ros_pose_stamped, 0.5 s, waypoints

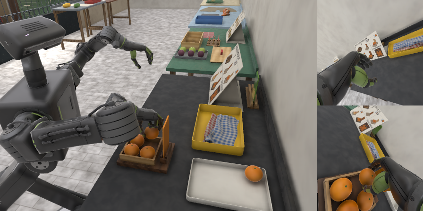R 407 31 111, 19 0 -98, 88 45 17, 52, tips 15 14 124, 24 81 125, 7 81 125, -10 42 56, -22 41 51. L 391 358 285, 30 6 -95, -94 -16 -31, 42, tips 15 -18 125, 21 -75 125, 4 -75 125, -12 -75 121, -28 -78 109. Base. Camera 407 -777 711, 4 86 -51, 100 -6 -2
right_pose: {position: {x: 0.4072, y: 0.0310, z: 0.1109}, orientation: {x: 0.520, y: 0.849, z: 0.051, w: 0.079}}
right_gripper: {position: 0.0517}
right_thumb: {thumb_x: 0.0153, thumb_y: 0.0143, thumb_z: 0.1243}
right_index: {index_x: 0.0238, index_y: 0.0815, index_z: 0.1253}
right_middle: {middle_x: 0.0066, middle_y: 0.0806, middle_z: 0.1251}
right_ring: {ring_x: -0.0101, ring_y: 0.0422, ring_z: 0.0563}
right_little: {little_x: -0.0218, little_y: 0.0410, little_z: 0.0509}
left_pose: {position: {x: 0.3913, y: 0.3581, z: 0.2852}, orientation: {x: -0.756, y: 0.635, z: -0.099, w: 0.122}}
left_gripper: {position: 0.0417}
left_thumb: {thumb_x: 0.0151, thumb_y: -0.0185, thumb_z: 0.1247}
left_index: {index_x: 0.0213, index_y: -0.0751, index_z: 0.1254}
left_middle: {middle_x: 0.0043, middle_y: -0.0752, middle_z: 0.1253}
left_ring: {ring_x: -0.0125, ring_y: -0.0753, ring_z: 0.1213}
left_little: {little_x: -0.0277, little_y: -0.0778, little_z: 0.1090}
base: {forward: 0.0000, left: 0.0000, turn_left: 0.000}

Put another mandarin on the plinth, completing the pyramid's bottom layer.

right_pose: {position: {x: 0.4067, y: 0.0287, z: 0.0645}, orientation: {x: 0.520, y: 0.849, z: 0.050, w: 0.079}}
right_gripper: {position: 0.0384}
right_thumb: {thumb_x: 0.0153, thumb_y: 0.0167, thumb_z: 0.1243}
right_index: {index_x: 0.0238, index_y: 0.0805, index_z: 0.1253}
right_middle: {middle_x: 0.0065, middle_y: 0.0796, middle_z: 0.1251}
right_ring: {ring_x: -0.0102, ring_y: 0.0424, ring_z: 0.0561}
right_little: {little_x: -0.0216, little_y: 0.0415, little_z: 0.0509}
left_pose: {position: {x: 0.3911, y: 0.3582, z: 0.2852}, orientation: {x: -0.756, y: 0.635, z: -0.099, w: 0.122}}
left_gripper: {position: 0.0416}
left_thumb: {thumb_x: 0.0152, thumb_y: -0.0179, thumb_z: 0.1244}
left_index: {index_x: 0.0213, index_y: -0.0749, index_z: 0.1252}
left_ring: {ring_x: -0.0124, ring_y: -0.0753, ring_z: 0.1212}
left_little: {little_x: -0.0276, little_y: -0.0779, little_z: 0.1088}
base: {forward: 0.0001, left: -0.0001, turn_left: 0.000}
